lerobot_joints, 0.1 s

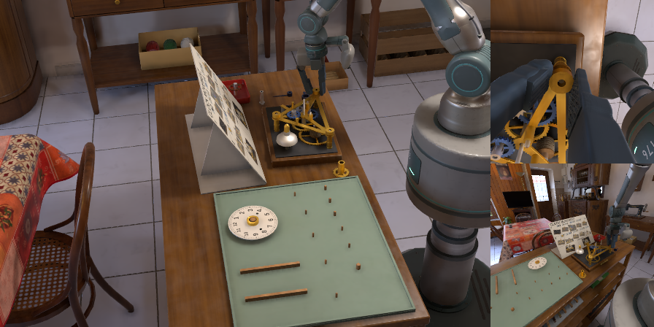R joints 30 32 114 -4 40 -110, 428 -246 99, -11 1 -99, -98 14 11, 23. Torso joints 165. Base. Camera 554 1607 1242, 5 -79 -61, -100 -3 -5
{"j1.pos": 30.5, "j2.pos": 31.6, "j3.pos": 114.2, "j4.pos": -3.7, "j5.pos": 39.7, "j6.pos": -109.6, "grip.pos": 25, "t1.pos": 164.8, "forward.pos": 0.0, "left.pos": 0.0, "turn_left.pos": 0.0}

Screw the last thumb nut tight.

{"j1.pos": 31.3, "j2.pos": 31.9, "j3.pos": 113.9, "j4.pos": 0.8, "j5.pos": 40.3, "j6.pos": -85.6, "grip.pos": 0, "t1.pos": 164.8, "forward.pos": 0.0, "left.pos": 0.1, "turn_left.pos": 0.0}
